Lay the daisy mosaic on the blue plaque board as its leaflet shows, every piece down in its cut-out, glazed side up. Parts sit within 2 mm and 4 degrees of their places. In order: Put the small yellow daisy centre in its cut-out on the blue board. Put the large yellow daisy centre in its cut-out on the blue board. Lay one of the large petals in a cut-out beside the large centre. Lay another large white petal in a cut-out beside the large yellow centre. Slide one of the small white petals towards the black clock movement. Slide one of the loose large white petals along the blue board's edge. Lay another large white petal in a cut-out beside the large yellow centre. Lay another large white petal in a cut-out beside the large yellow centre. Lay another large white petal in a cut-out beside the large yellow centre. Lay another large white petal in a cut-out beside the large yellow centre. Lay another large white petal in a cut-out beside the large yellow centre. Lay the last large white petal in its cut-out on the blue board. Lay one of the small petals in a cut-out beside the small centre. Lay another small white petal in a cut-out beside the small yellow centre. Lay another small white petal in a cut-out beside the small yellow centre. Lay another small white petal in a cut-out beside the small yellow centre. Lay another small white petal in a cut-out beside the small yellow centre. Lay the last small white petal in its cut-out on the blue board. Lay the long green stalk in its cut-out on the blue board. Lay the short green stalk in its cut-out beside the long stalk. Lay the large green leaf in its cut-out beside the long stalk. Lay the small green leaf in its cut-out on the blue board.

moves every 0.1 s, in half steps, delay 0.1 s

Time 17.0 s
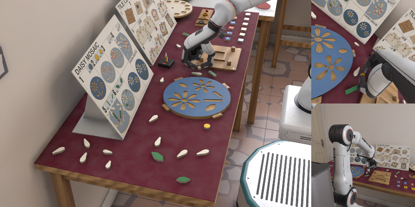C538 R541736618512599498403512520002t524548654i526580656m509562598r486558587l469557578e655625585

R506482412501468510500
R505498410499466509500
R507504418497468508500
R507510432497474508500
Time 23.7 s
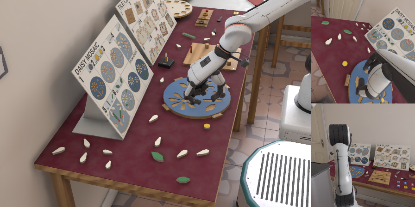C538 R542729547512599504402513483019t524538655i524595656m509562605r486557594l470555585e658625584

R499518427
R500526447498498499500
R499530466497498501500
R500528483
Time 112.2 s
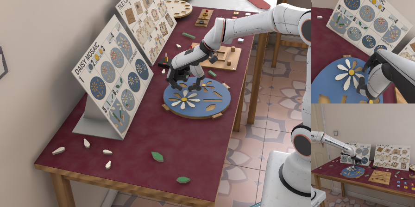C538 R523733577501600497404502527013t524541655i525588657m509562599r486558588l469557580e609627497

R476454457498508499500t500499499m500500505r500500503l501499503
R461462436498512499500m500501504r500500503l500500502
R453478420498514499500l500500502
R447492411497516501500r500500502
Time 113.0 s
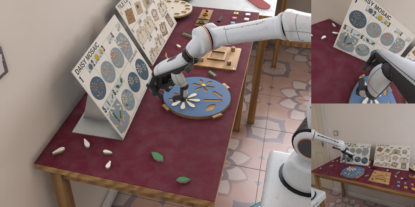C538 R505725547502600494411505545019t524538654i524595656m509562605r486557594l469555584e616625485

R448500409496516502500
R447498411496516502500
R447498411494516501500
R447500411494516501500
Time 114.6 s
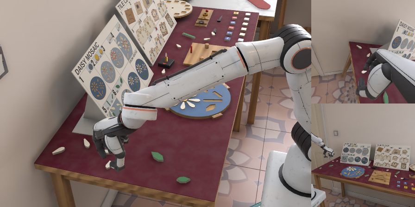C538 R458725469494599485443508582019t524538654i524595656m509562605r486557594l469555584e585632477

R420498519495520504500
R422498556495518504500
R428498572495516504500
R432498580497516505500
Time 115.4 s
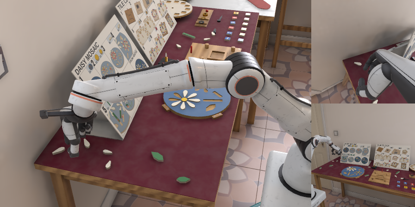C538 R425725490487598483467512593019t524538654i524595656m509562605r486557594l469555584e555652479

R450528560499512504500
R471520536501506503500
R491506513501502503500
R502496501
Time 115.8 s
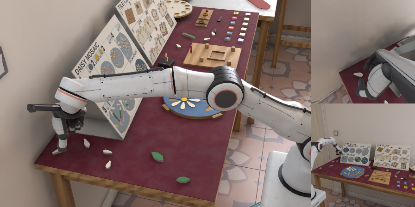C538 R416730500485597483473513596019t524538654i524595656m509562605r486557594l469555584e544665483

hold
hold
hold
R494518508500502500500
R488538514499504502500
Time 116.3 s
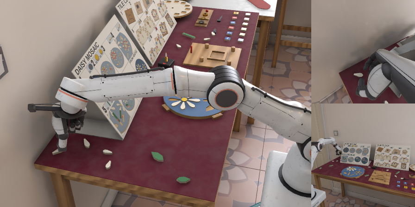C538 R416730500484597483473512596019t524538654i524595656m509562605r486557594l469555584e544664483

R492542512
R499524504
R503508502502500501500
R503502502
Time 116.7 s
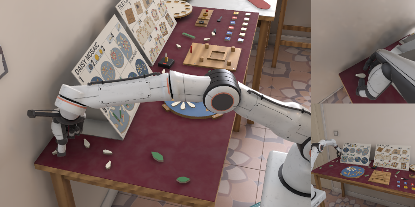C538 R414738502483597483475512596019t524538654i524595656m509562605r486557594l469555584e542668483

hold
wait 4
R503496502
hold
hold
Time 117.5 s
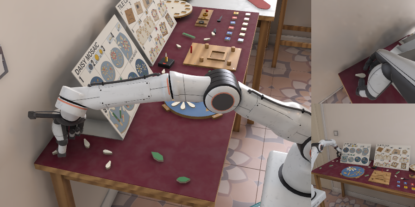C538 R414738502483597484475512596019t524538654i524595656m509562605r486557594l469555584e542668483

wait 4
R502504501t500505500i500495500
R502510501
R502512501500502500500i501495500
R502508501i501495500
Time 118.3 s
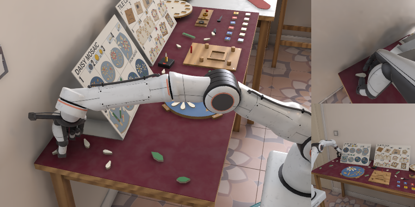C538 R414740502483597484475512596013t524542654i524592657m509562605r486557594l469555584e542668483

Ri501495500
Rt500501500i500495500
Rt500503500i500495500
Rt500504500i500495500
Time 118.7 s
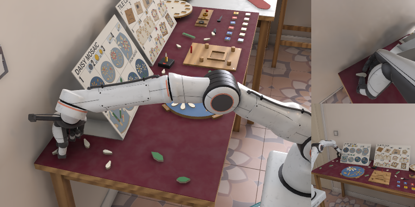C538 R414741502483597484476512596009t524544654i525586657m509562605r486557594l469555584e542668483

Ri501495500
Rt501504500i501495500
Rt501504500i501495500
Rt501500500i500498500
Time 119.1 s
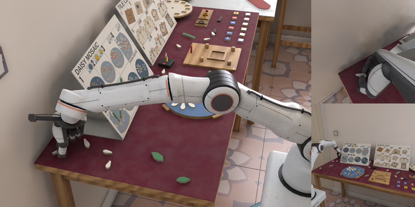C538 R414741502483597484476512596003t524547655i526581657m509562605r486557594l469555584e542668483

Rt500501499i500498498m500500499r500500499l501500499
Ri500498498m500500496r500501496l501501497
R504496501t500504498i500496498m500500495r500500496l501501496
R504484501t500504499m500500495r500500496
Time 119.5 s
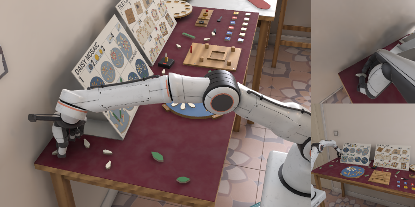C538 R414741502483597484476512596003t524547655i526580657m509562602r486558590l470556582e542668483

R503468499m500500496r500501496l500501497
R510448492500496500500
R522438481500492500500
R541442460500484500500
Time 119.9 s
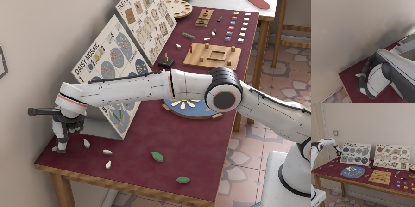C538 R416733501483597484474512596003t524547655i526580657m509562598r486558587l470557579e543666483

R556456441500478500500
R567474429502476501500
R571488427502474501500
R572496425501472498500
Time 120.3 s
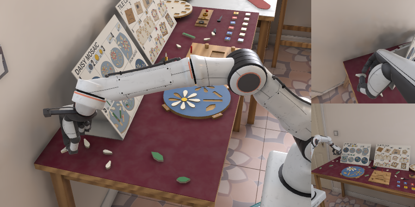C538 R428725488485597482459510590003t524547655i526580657m509562598r486558587l469557579e556650480

R571496427501472498500
R572498425500472500500
R572496428500472500500
R573498448500470500500
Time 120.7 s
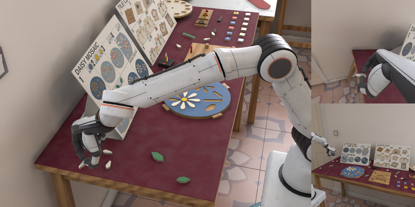C538 R443725471488597481440508580003t524547655i526580657m509562598r486558587l469557579e572638477

R576498474500468500500
R572498522498468499500
R562496566498470499500
R554496592500472500500
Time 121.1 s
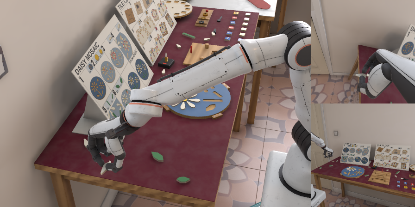C538 R459725470492598480423507564003t524547655i526580657m509562598r486558587l469557579e588631479

R551496597500472500500
R548498593500474500500
R548498590500474500500
R547498587500476500500
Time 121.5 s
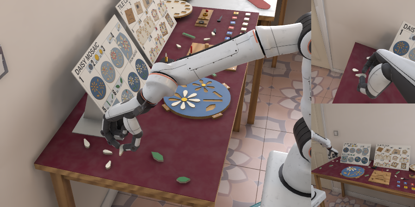C538 R469725489496598478412507547003t524547655i526580657m509562598r486558587l469557579e600627485

R547498585502476501500
R545498583502476501500
R545498583500476500500
R547498585500474500500
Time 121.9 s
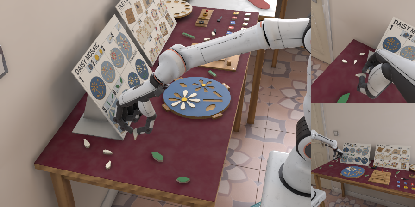C538 R479725508499598478405505530003t524547655i526580657m509562598r486558587l469557579e605626487

R549500588502472501500
R550500591502472501500
R550500591500472500500
R551500590500472500500
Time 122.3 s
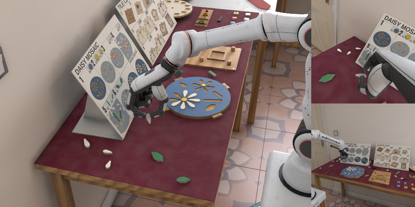C538 R489725527501598479401504510003t524547655i526580657m509562598r486558587l469557579e605627491

R551500590500472500500t500504498i500497499m500500499r500500499l501500499
R550500591500472500500
R550500591501472498500
R550502591501472498500
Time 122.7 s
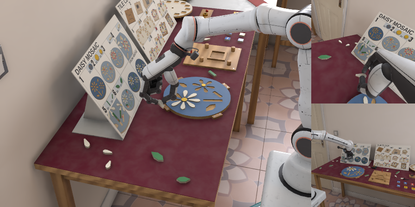C538 R500725547504598479401502489003t524547655i526580658m509562597r486558586l470557578e601628500

R550502591499472497500
R548508586498474499500
R546518579498476499500
R539530564499480497500
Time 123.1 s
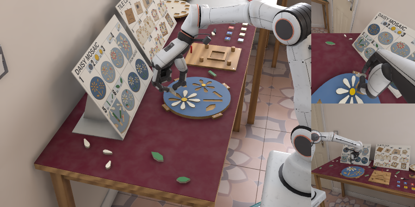C538 R510726566506598480405500470003t524547655i526580658m509562597r486558586l470557578e596633513

R525540546501486496500
R515540524502492497500
R507530507501496498500
R503516499
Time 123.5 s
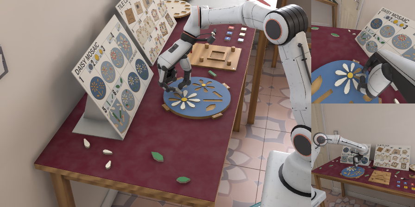C538 R515733575509598481408501461003t524547655i526580658m509562597r486558586l470557578e592639523

R501506498
hold
hold
hold
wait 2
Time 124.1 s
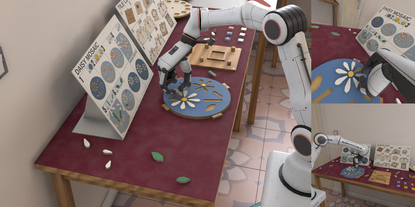C538 R515735575509598481408501461003t524547655i526580658m509562597r486558586l470557578e592639524

hold
R499500497
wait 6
R501500498496504499500
R501502498488508499500
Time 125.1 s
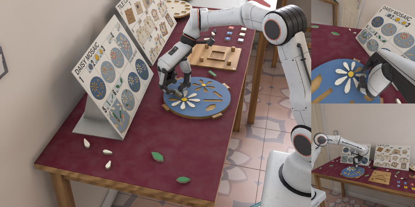C538 R514735575509598481408501462003t524547655i526580658m509562597r486558586l470557578e592639524

R503504499485510497500
R502504501485510497500
R501504498
R501504498
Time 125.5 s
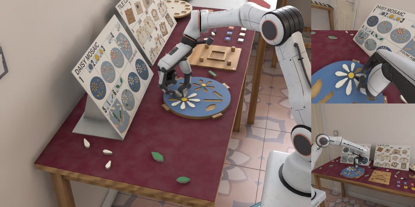C538 R514736574509595470405499468003t524547655i526580658m509562597r486558586l470557578e591641527

R501502498
R501502498
R503502499502500501500
R503500499504500501500
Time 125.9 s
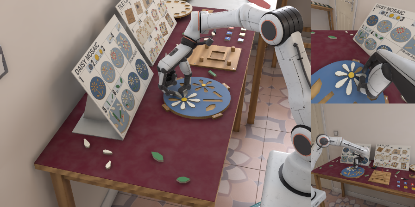C538 R514737574509595470405499468003t524547655i526580658m509562597r486558586l470557578e591642527

R503500499506500502500
R501500498508500503500
R502500497
hold
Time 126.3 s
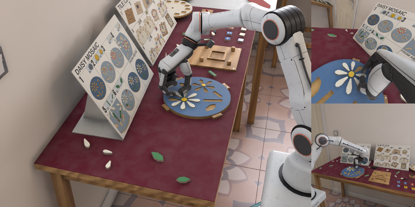C538 R515738574508596474405499468002t524547655i526580658m509562597r486558586l470557578e591640526

R501498498502500501500
hold
hold
Rt500503499i500497499
R501498498500498500500t500501500i500499500
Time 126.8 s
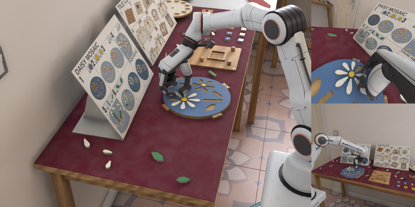C538 R515738574508597475405499468002t524547655i526580658m509562597r486558586l470557578e592640525

Rt500499500i500501500
R501496498500500500500t500498500i500502500
R501486498500502500500t500497500i500503500
R501476498t500495500i499508499m500500503r500500502l500499502
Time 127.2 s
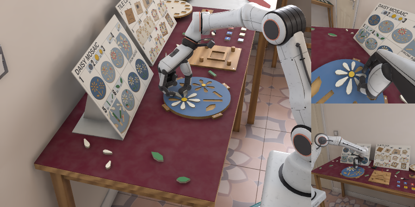C538 R515738574508596475405499467004t524547655i526581658m509562597r486558586l470557578e592640525

R501470498t501495500i499509499m500499504r500500503
R501470491503502499500t501498500i499506499m500499505r500498504l500499502
R500470468508508496500t501501500m500500503r500499504l500500502
R499468444516514491500t500502500m499501504l500500502
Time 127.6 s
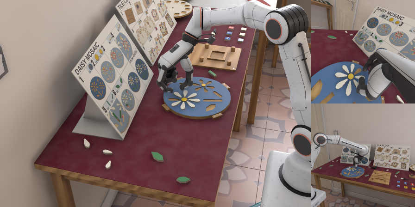C538 R515732574508597476405500469013t524541655i525590657m509561601r486557589l469556580e593638523

R497468426522518488500r500500503l500500502
R495470417524518485500l501500502
R495472417523518484500m500500502r500500502l501500502
R497474426521518487500l501500502
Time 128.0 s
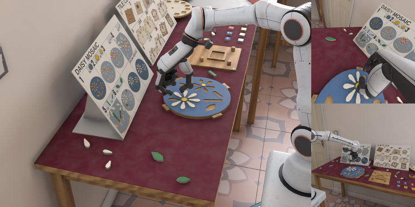C538 R514727560514598488402512481011t524543655i525590657m509562604r486557593l469556582e601629504

R498478438517516490500
R497482450512512489500
R498488467507508493500
R499492480505504496500
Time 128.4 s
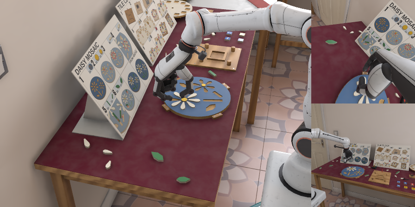C538 R514722547523597499403522496011t524543655i525591657m509561605r486557594l470556584e609626491

hold
hold
hold
hold
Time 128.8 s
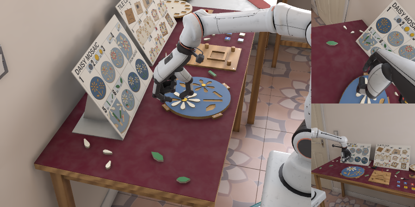C538 R514721544524597501403524498011t524543655i525591657m509561605r486557594l470556584e610626490

Ri500501500
Rt518507502i500507503m500502505r500500502
Rt549531498i496551511m498516545r499501524l501497507
Rt565556482i502588498m496577573r494539569l495509541
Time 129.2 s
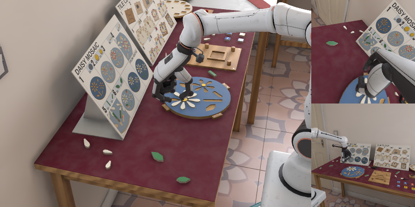C538 R514721545524597500403524498011t534546657i524595659m509562609r486556595l470556584e610626490

Rt550575462i509595479m497639542r486611565l481556563
Rt510576450i512556476m500638492r490639522l468607536
R501498498t487553462i511521486r495608477l476606496
Rt488523483i507508492m501517487r502535482l491550486
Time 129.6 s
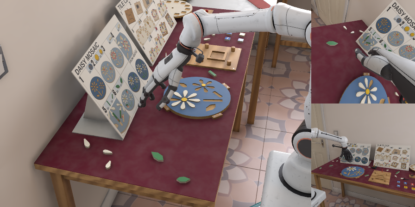C538 R514721544524597500403524498047t594632615i532696646m506705657r474678660l444633647e610626490

Rt494502502i505500500m500488510r501504497l499512491
Rt497488515i504489510m500426532r502465521l501489508
Rt485479523i503469525m501364497r507392512l513441516
Rt471472522i502463525m501366438r510362457l525395483
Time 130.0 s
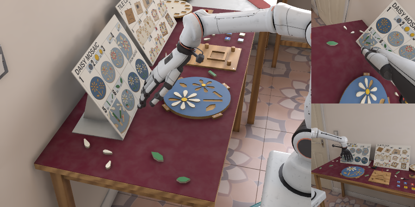C538 R514721544524597500403524498020t580639616i539692649m506667676r477676661l442657636e610626490

Rt470478514i501472517m501420417r508398420l524405442
Rt478488504r504465426l520455432
Rt492496501i500494503m501499484l508495461
Rt499497501m500501492r500502490l501501489
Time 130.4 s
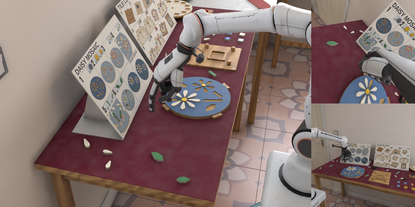C538 R514721544524597500403524498000t547613633i541659671m508555598r486552589l469552584e610626490

Rt500497501i491503500m500502494r500501496l500500496
Ri493517492
Ri496516492m500500498
hold
